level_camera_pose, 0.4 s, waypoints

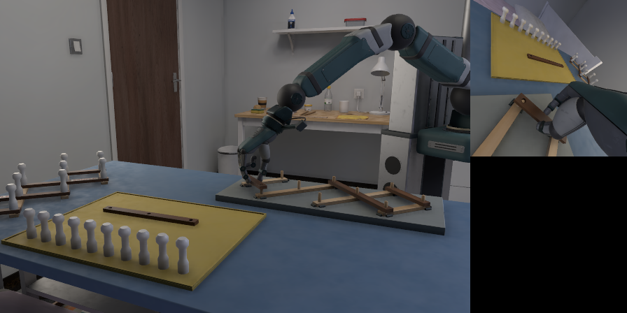R 47 292 1038, 2 100 1, -96 2 -27, 7, tips 16 30 124, 16 62 125, 6 44 67. Base. Camera 1127, 0 22 98, 100 1 0
R512573509502600501404502473007t500500500i500500500m500500500 B500500500

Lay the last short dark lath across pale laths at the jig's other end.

R512575510502600501404502473000t501505499i501496499
